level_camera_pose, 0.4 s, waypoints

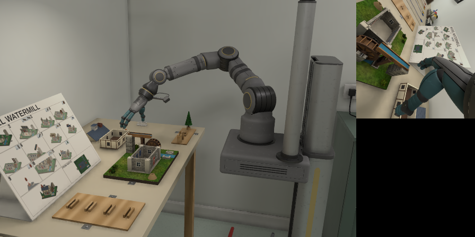R -180 446 1347, -25 95 17, -59 -1 -81, 81, tips 13 -19 98, 17 96 100, 4 97 101. Base. Camera 566, 0 30 95, 100 -1 0
R455611587475595517441499419081t500500500i500500500m500500500 B500500500

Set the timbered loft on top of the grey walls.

R449613595500600500415500447081t500501501i500500501m500499501
